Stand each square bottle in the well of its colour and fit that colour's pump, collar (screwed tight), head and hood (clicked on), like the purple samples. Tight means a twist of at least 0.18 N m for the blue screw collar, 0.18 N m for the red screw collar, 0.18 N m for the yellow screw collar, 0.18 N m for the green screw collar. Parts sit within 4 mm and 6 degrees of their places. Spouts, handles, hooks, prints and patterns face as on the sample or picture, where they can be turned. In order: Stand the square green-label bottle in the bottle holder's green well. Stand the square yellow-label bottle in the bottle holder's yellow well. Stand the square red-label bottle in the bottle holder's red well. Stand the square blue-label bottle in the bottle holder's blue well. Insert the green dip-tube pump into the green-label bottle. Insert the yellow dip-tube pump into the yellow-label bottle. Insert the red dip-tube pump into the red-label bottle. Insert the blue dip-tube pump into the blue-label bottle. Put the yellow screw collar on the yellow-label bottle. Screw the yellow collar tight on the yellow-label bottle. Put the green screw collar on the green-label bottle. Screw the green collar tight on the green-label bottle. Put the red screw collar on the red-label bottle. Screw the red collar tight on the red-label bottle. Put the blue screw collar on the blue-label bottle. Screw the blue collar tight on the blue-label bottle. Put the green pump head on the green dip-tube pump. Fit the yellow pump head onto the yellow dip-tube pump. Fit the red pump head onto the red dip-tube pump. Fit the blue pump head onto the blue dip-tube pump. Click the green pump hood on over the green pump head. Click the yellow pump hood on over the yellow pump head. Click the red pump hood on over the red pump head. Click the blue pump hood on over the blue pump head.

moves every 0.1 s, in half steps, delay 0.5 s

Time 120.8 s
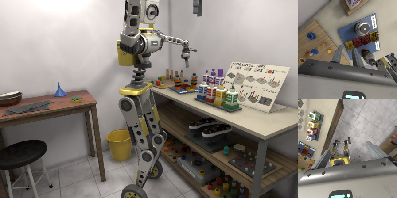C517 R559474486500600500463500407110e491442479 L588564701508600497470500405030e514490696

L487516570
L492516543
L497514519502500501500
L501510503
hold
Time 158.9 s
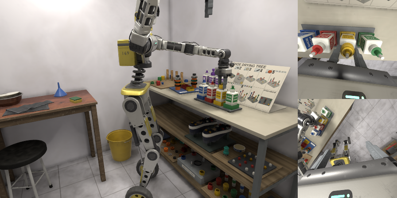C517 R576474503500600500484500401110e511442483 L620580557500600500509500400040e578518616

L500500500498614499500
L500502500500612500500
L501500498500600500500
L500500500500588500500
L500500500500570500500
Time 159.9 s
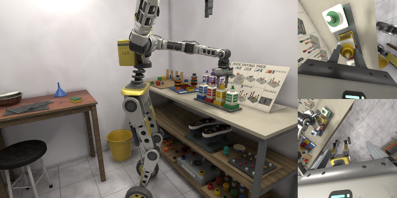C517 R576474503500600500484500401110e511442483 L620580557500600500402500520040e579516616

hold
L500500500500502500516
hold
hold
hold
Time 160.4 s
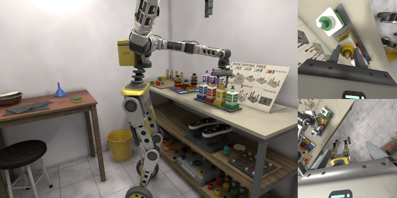C517 R576474503500600500484500401110e511442483 L620580557500600500405500532040e579516616

L500498500
L500478500
L500456500
L499446506
L497448519500496500500
L492458541500486500500
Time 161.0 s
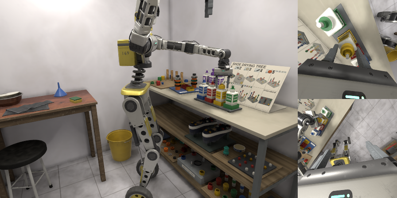C517 R576474503500600500484500401110e511442483 L620580557500600500406500533056e579516616

L488470563500476500500e506496573
L485482587500468500500e501504590
L481488598500462500500e494502600
L481492603500462500500e486500603
L479498602499462502500e478500599
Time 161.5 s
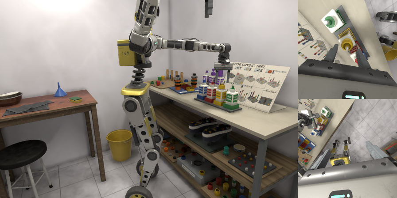C517 R576474503500600500484500401110e511442483 L620570559500600500405500532056e580511619

L479500602501462503500
L479502602501462503500
L479504602500462500500
L481504603500462500500
L482504601502462501500
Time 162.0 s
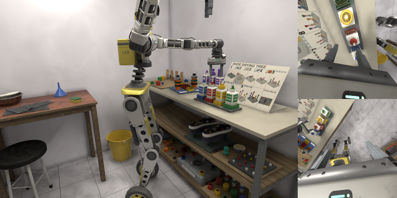C517 R576474503500600500484500401110e510442482 L615564581501600500400501504056e579510644

L482506601501462503500
L479506602500462500500
L479506602500462500500
L481508603502462501500
L482508601502464501500
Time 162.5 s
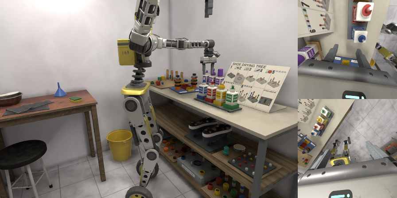C517 R576474503500600500484500401110e510442482 L609565611501600499406501466056e566510672

L482506592500466500500
L484504579500470500500
L490502560500478500500
L492502541500486500500
L496502521500492500500
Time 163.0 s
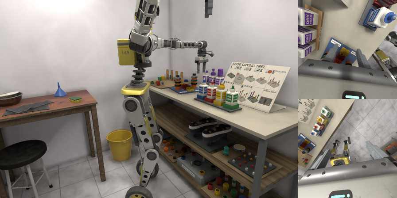C517 R576474503500600500484500401110e510442482 L604567638500600500424500435056e549509689

hold
L500500500
hold
hold
B500500507
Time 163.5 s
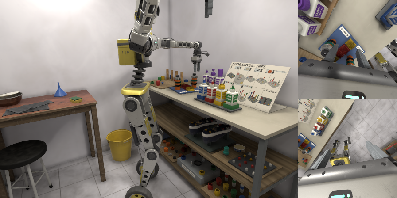C517 R576474503500600500484500401110e510442482 L601568654501600500439500421056e540508694

B500500520
B500500535
R501500503 B500500548
R501500503 L498500504 B500500559
B500500567
B500500572
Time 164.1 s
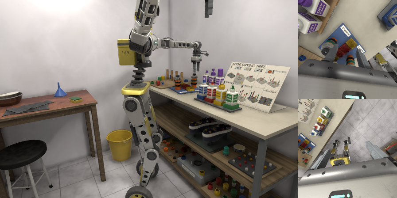C517 R577474504500600500485500401110e513442483 L600568657501600500441500419056e537508696

B500500575
B500500574
B500500570
R500500500 B500500563
B500500554
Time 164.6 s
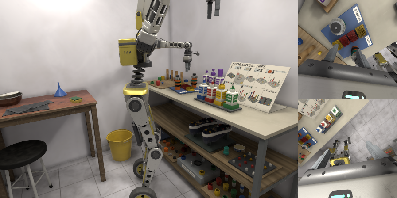C517 R589474525500600500505500400110e532442491 L580568679501600500458500409056e509507704

B500500542
B500500529
L503500499 B500500514
R500500496 L504500497
hold
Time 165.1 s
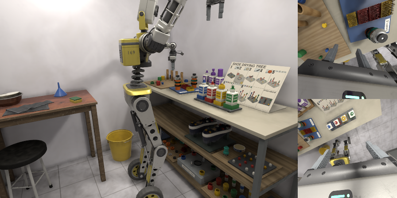C517 R599474553500600500531500405110e552442506 L551568700501600500483500401056e477507706

hold
hold
L486510515500488500500
L471522530500476500500
L458530542500466500500
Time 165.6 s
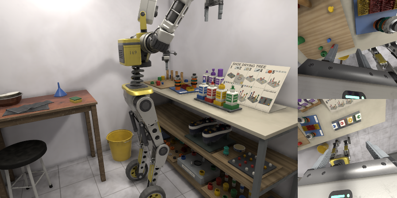C517 R600474561500600500537500407110e555442509 L542568704501600500490500400056e470508706

L454534546500462500500
L453536548500460500500
L455536549500462500500
L454534551500462500500
L452534550500462500500
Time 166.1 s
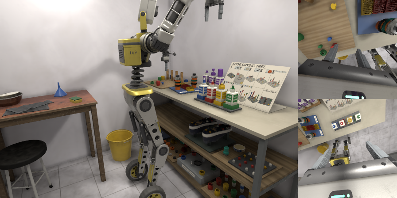C517 R600474561500600500537500407110e555442509 L538571708501600500501500400056e465507705

L453536548500460500500
L454536546500460500500
L456536547500460500500
L455538549500462500500
L456538547500462500500
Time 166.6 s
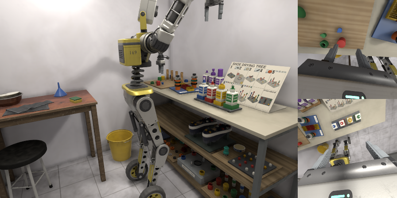C517 R600474561500600500537500407110e555442509 L526580721501600500537500407056e457506704

L457540545500462500500
L462540539500470500500
L471540530502480501500
L483530516502490501500
L495518506500496500500
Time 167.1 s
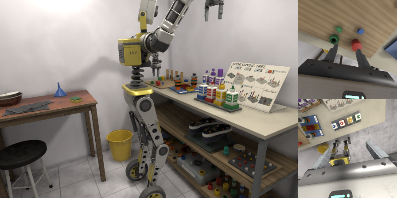C517 R600474561500600500537500407110e555442509 L514590733500600500567500426056e455506703

L500508500
hold
hold
hold
L501516498
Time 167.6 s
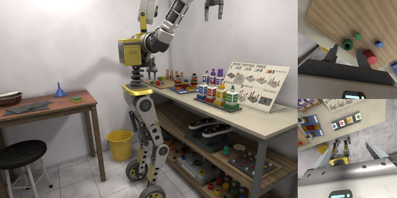C517 R600474561500600500537500407110e555442509 L506599741500600500581500442056e456508703

L500532496
L499538497
L500530500
L500520500
L500512500
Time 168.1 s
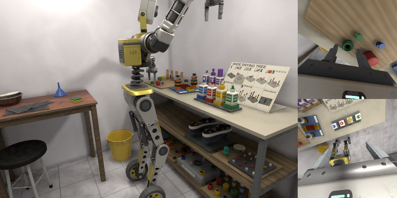C517 R600474561500600500537500407110e555442509 L506601741500600500581500442056e457509703

L500506500
hold
hold
L500500500500500500479
hold
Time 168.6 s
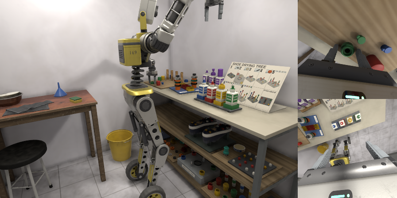C517 R600474561500600500537500407110e555442509 L506608741500600500581500442056e460512704

hold
hold
hold
L500500500500500500494
hold
hold
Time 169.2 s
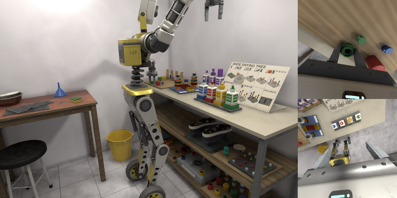C517 R600474561500600500537500407110e555442509 L506608741500600500581500442040e460512704

L501480498
L502458496500496500500
L508434493500486500500
L516420486500478500500
L525412477499472502500
L533412470499470502500
L538414465500470500500
L542416463500470500500
L543416459500470500500
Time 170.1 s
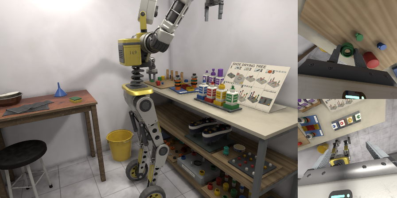C517 R600474561500600500537500407110e555442509 L507598739501600500585500447040e455507703

L544418458500470500500
L543420459500470500500
L542422461497472501500
L538430465497474501500
L533442470500478500500
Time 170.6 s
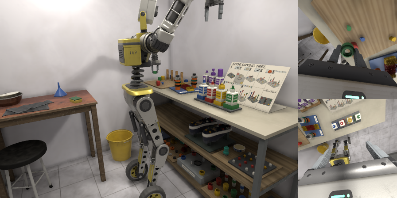C517 R600474561500600500537500407110e555442509 L517575731500600500596500472040e452504702

L524458479500484500500
L515472488500490500500
L508486493
hold
L500500500
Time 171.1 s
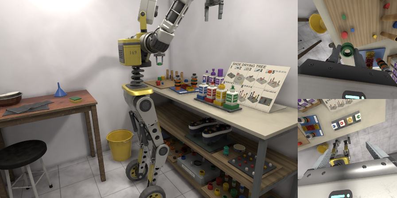C517 R600474561500600500537500407110e555442509 L527555721500600500600500497040e458504704

hold
hold
B500500496
B500500490
B500500482
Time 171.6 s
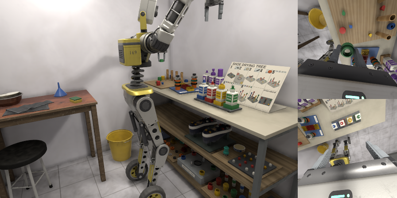C517 R600474561500600500537500407110e555442509 L530549718500600500600500504040e460504705

B500500475
R501500498 L503500499 B500500468
B500500461
B500500455
R499500497 B500500449
B500500443
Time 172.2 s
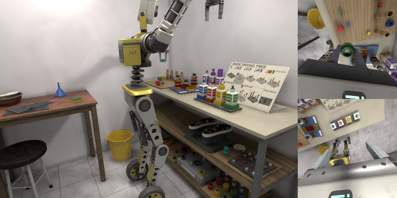C517 R599474555500600500533500406110e552442506 L537549716500600500600500499040e467504706

L501500498 B500500437
B500500432
B500500428
B500500425
B500500422
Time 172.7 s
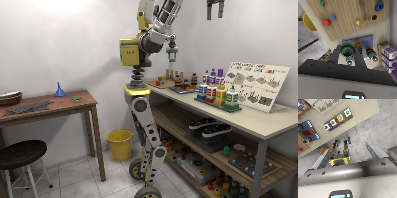C517 R594474535500600500516500401110e539442495 L561549705500600500598500481040e490504707

B500500419
B500500416
B500500415
R498500499 L501500498 B500500414
B500500414
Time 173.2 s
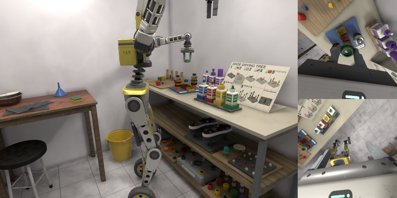C517 R579474508500600500489500401110e515442483 L593549679500600500590500456040e525504701

B500500415
B500500416
B500500418
B500500420
B500500423
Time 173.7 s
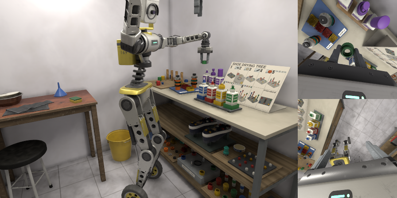C517 R556474484500600500462500408110e491442479 L618550644500600500574500432040e555504687

B500500427
B500500431
R502500501 L501500503 B500500436
B500500441
B500500446
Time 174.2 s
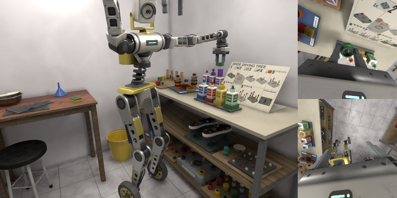C517 R522474465500600500433500425110e456442483 L633549597500600500547500412040e590505654

B500500452
B500500459
L499500502 B500500466
R502500501 B500500473
B500500480
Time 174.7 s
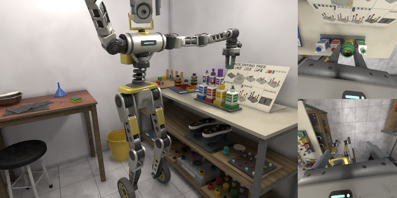C517 R496474460500600500418500443110e435442492 L634549562500600500526500403040e605504628

B500500487
R503500499 L501500503
hold
hold
hold
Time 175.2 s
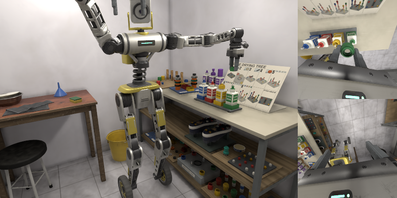C517 R482474459500600500412500453110e426442498 L631549545500600500514500401040e611504613

hold
L499502493500484500500
L497504487500468500500
L496506482500462500500
L495508484500464500500
L496514487500474500500
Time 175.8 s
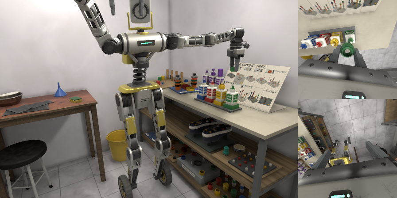C517 R481474459500600500411500454110e425442499 L631549544500600500513500401040e611504612

L498518490500486500500
L498512495
hold
L500500500
hold
